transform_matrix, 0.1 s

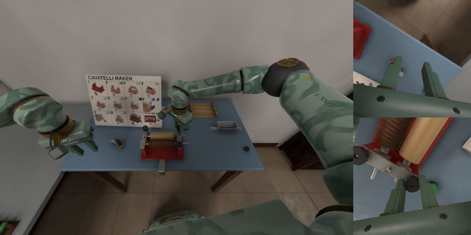R 489 -94 124, 0 0 -100, 84 55 0, 24. L 397 261 198, 1 -1 -100, -14 99 -1, 36. Base. Camera 145 -14 589, 66 -13 -74, -19 -98 0
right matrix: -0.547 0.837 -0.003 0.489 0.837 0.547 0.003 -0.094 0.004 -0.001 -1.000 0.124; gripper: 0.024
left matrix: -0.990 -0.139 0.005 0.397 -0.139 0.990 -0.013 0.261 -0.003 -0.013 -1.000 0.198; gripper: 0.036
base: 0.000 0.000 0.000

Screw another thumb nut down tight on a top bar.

right matrix: -0.081 0.997 -0.005 0.488 0.997 0.081 -0.004 -0.096 -0.004 -0.006 -1.000 0.124; gripper: 0.000
left matrix: -0.990 -0.139 0.005 0.397 -0.139 0.990 -0.012 0.260 -0.004 -0.013 -1.000 0.198
